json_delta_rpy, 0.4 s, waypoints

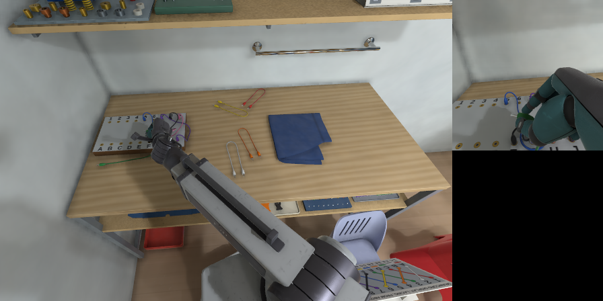R 615 423 975, 37 64 -67, 92 -33 20, 0, tips 16 40 122, 16 62 122, 7 33 74, -8 30 66, -17 30 59. Base. Head -5 53. Camera 27 166 1606, 60 -5 -80, -8 -100 0

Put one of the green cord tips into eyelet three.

{"arm": {"position": {"x": -0.9, "y": 64.2, "z": -58.0}, "rotation": {"roll": -0.4, "pitch": -0.4, "yaw": 0.1}, "thumb": {"thumb_x": 0.8, "thumb_y": 8.5, "thumb_z": -3.0}, "index": {"index_x": 1.1, "index_y": -7.9, "index_z": -1.9}, "middle": {"middle_x": 0.0, "middle_y": -0.2, "middle_z": -0.5}, "ring": {"ring_x": -0.3, "ring_y": 0.1, "ring_z": -1.6}, "little": {"little_x": 1.0, "little_y": 0.1, "little_z": 0.7}}, "base": {"forward": 0.1, "left": -0.2, "turn_left": 0.0}}
